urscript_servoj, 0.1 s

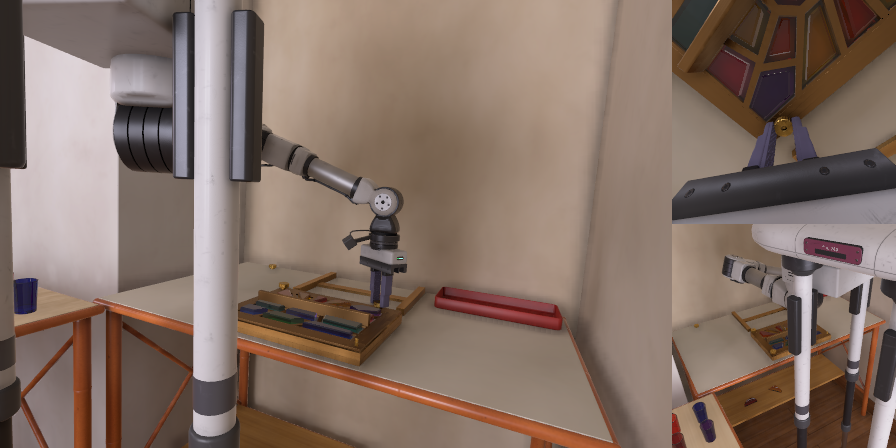R joints -8 99 109 110 88 69 126, 569 -324 49, 0 0 -100, 73 68 0, 23. Torso joints 637. Base. Camera -271 -353 297, 98 16 -10, 17 -98 6
servoj([-0.1331, 1.7216, 1.9047, 1.9280, 1.5434, 1.2046, 2.2013])
rq_move(201)
set_torso([0.637])
set_base([0.000, 0.000, 0.0000])

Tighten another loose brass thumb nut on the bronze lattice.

servoj([-0.1380, 1.7177, 1.8992, 1.9312, 1.5456, 1.2105, 2.6813])
rq_move(254)
set_base([0.000, 0.000, 0.0003])
